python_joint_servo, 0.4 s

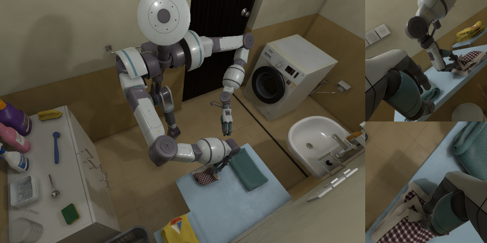R joints 93 10 -108 84 -111 80 170, 636 31 843, 10 -77 -63, 10 64 -76, 0, tips 18 46 153, 30 60 154, 6 62 155. L joints 27 85 -62 133 -50 -28 113, 467 265 912, 46 -25 -85, -76 39 -52, 24, tips 21 -36 153, 30 -80 154, 6 -81 154. Torso joints 534. Base. Camera 851 -450 2055, -45 36 -82, 55 83 6
right.servo_j([1.623, 0.183, -1.889, 1.464, -1.933, 1.400, 2.968])
right.gripper.move(0.000)
right.move_thumb(0.018, 0.046, 0.153)
right.move_index(0.030, 0.060, 0.154)
right.move_middle(0.006, 0.062, 0.155)
left.servo_j([0.472, 1.482, -1.073, 2.322, -0.878, -0.489, 1.972])
left.gripper.move(0.024)
left.move_thumb(0.021, -0.036, 0.153)
left.move_index(0.030, -0.080, 0.154)
left.move_middle(0.006, -0.081, 0.154)
torso.move(0.534)
base.move(0.000, 0.000, 0.000)

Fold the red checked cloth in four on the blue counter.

right.servo_j([1.621, 0.148, -1.899, 1.432, -1.931, 1.428, 2.966])
right.move_thumb(0.023, 0.060, 0.149)
right.move_index(0.029, 0.052, 0.151)
right.move_middle(0.007, 0.056, 0.152)
left.move_index(0.030, -0.081, 0.154)
